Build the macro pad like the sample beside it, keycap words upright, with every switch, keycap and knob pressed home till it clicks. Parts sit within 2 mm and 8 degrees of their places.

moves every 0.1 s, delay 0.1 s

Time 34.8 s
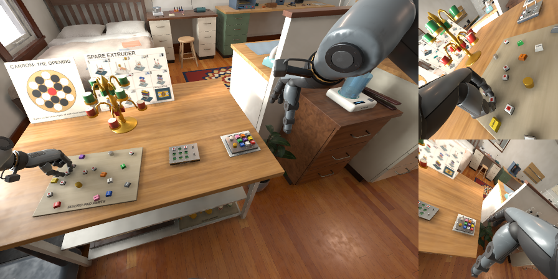C546 R544564336501600500506500600096t517487622i529606623m506607625r482607621e615551273 L355642345504600504456505410002t517468624i524443625m506456575r487460566e376579244

Lt501499499i500502499
Li500501499m500500498r500500499
L500499500r500500498
L500496500t500498500m500500498
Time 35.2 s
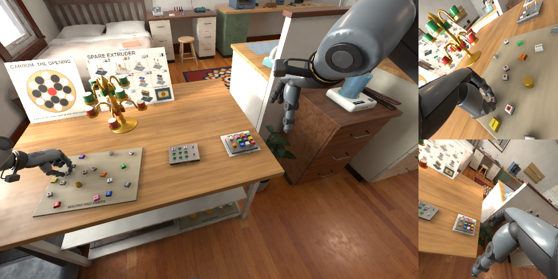C546 R544564336501600500506500600096t517487622i529606624m506607625r482607621e615551273 L355642345504600504456505410002t517468623i524443625m506456573r487460565e376578244

L501493500
L506489501500501500500
L514485504500502500500m500500499r500500499e496490497
L527484507500504500500
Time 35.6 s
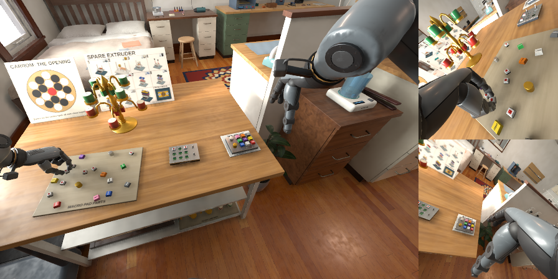C546 R544564336501600500506500600096t517487622i529606624m506607625r482607621e615551273 L358637346504600504455505411002t517468623i524443625m506456572r487460564e375576243

L538486509500506500500
L545489510500507500500
L548490512500507500500
L549492512500507500500
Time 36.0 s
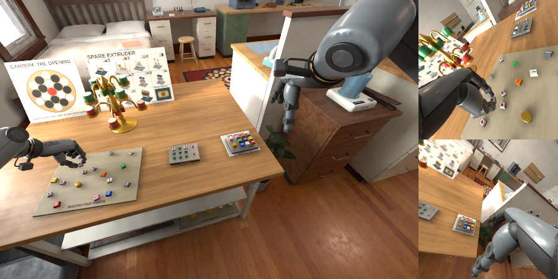C546 R544564336501600500506500600096t517487622i529606624m506607625r482607621e615551273 L377632350504600503446505416002t517468623i524443625m506456571r487460564e374574243

L549494512500507500500
L549495512500507500500e502500512
L549496511500507499500
L549496511500507499500
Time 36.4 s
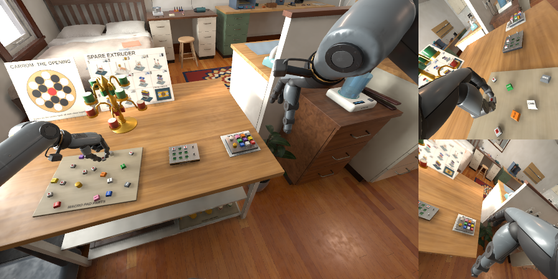C546 R544564336501600500506500600096t517487622i529606624m506607625r482607621e615551273 L398630355504600502437504422002t517468623i524443625m506456571r487460564e375575248

L550497511500507500500
L550497512501507500500
L549498512501507500500
L549498512500507500500
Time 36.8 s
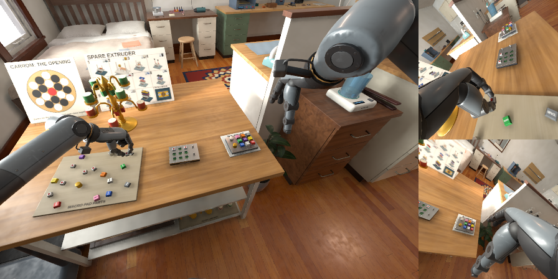C546 R544565336501600500506500600096t517487622i529606624m506607625r482607621e615551273 L420629360504600502429504429002t517468623i524443625m506456571r487460564e379579257

L549499511500507499500
L550500511500507499500
L550500511500507500500
L550501511501507500500
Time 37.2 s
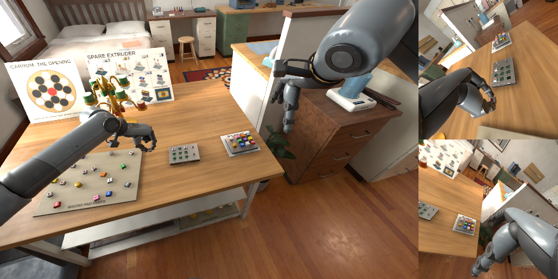C546 R544564336501600500506500600096t517487622i529606623m506607625r482607621e615551273 L442629365504600501422504438002t517468623i524443625m506456571r487460564e386584269

L549502511501507500500
L549503511500507500500
L547505511500507500500
L540508509500506499500
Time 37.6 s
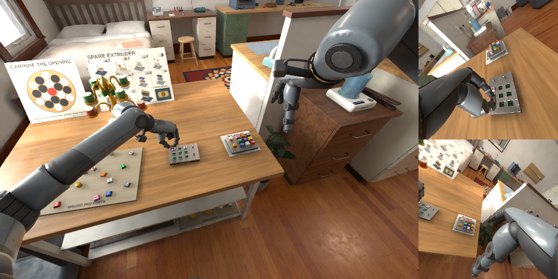C546 R544565336501600500506500600096t517487622i529606624m506607625r482607621e615551273 L464630371504600501416504446002t517468623i524443625m506456571r487460564e397588281

L530510506501504499500
L516510503501502500500
L504510501
L499506500
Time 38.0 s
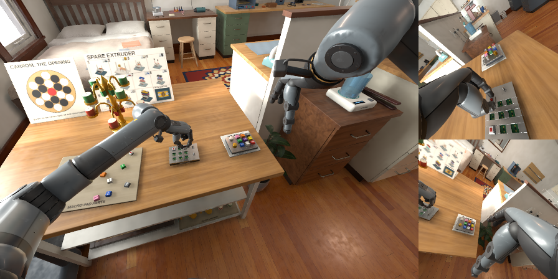C546 R544565336501600500506500600096t517487622i529606624m506607625r482607621e615551273 L472635373504600501414504450002t517468623i524443625m506456571r487460564e403591285

hold
hold
L500500499
hold
hold
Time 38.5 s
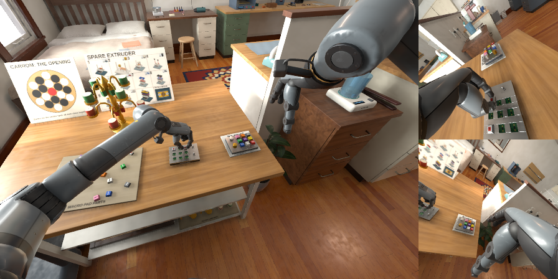C546 R544565336501600500506500600096t517487622i529606623m506607625r482607621e615551273 L472635372505600501414504450002t517468623i524443625m506456571r487460564e403591285

hold
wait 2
L501506497500499502500
L501512495500498503500
L501510497500498502500
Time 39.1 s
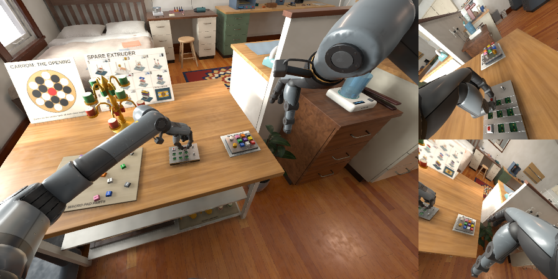C546 R544565336501600500506500600096t517487622i529606624m506607625r482607621e615551273 L472637372503600501414503449002t517468623i524443625m506456571r487460564e403592284

L501506500500499501500
L501504501
L501503502
hold
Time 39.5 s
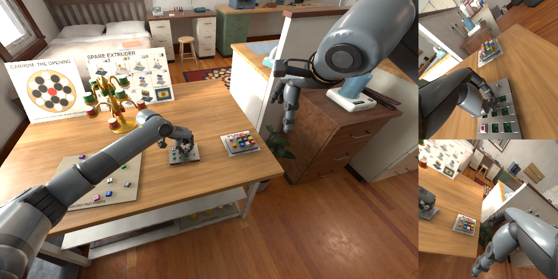C546 R544565336501600500506500600096t517487622i529606623m506607625r482607621e615551273 L472640372501600501415502448002t517468623i524443625m506456571r487460564e404592284

L500500500
hold
hold
hold
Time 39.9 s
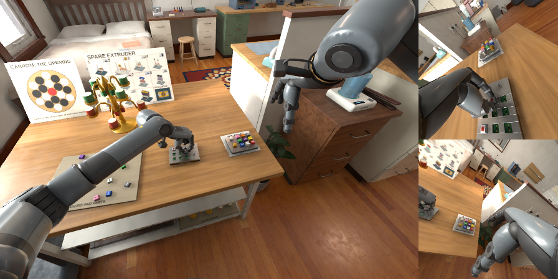C546 R544565336501600500506500600096t517487622i529606624m506607625r482607621e615551273 L472640372501600501415502448002t517468623i524443625m506456571r487460564e404592284

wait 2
Lt500499500i500501500
L500500499500499500500t500501500i500501500
Li500499500
L500499500500501500500t500502500i500498500
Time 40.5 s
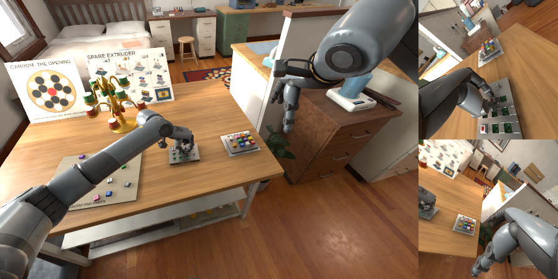C546 R544565336501600500506500600096t517487622i529606623m506607625r482607621e615551273 L472640372501600501415502447003t516468624i524443625m506456571r487460564e404592284

L500497500t500503500i500497500
L499493500t500504500i500495500m500500501
L497491499t500502500m500500502r500500502
L493492498500500499500i500497500m500500502
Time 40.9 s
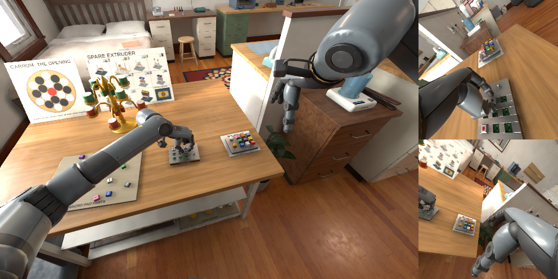C546 R544565336501600500506500600096t517487622i529606623m506607625r482607621e615551273 L472638371501600501415502448008t516472624i525438625m506456572r487460564e403591284

L489495496499500498500m500500502r500500502
L487499496498500498500i500499500
L491505497m500500501r500500501
L497510499
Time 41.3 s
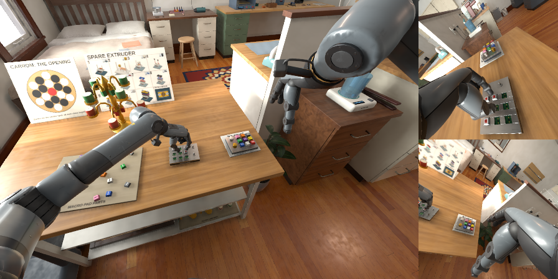C546 R544564336501600500506500600096t517487622i529606623m506607625r482607621e615551273 L467637370503600499415503448009t516472624i525436625m506456574r487460566e400591282

L501511500
L501511500
Li500496501
Li501493502
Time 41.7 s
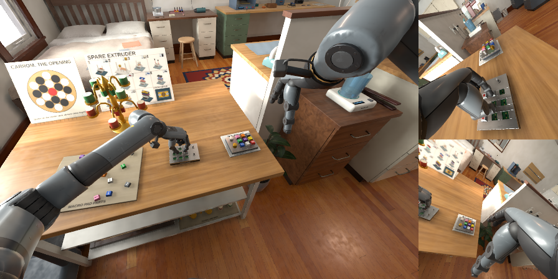C546 R544564337501600500506500600096t517487622i529606624m506607625r482607621e615551274 L467639371504600500415504448007t516472624i525441623m506456575r487460567e401592282

Li501492503
Li501491503
Li501490503
Li501489503
Li501488503
Li501487503
Li501486503
L500502500i501485503
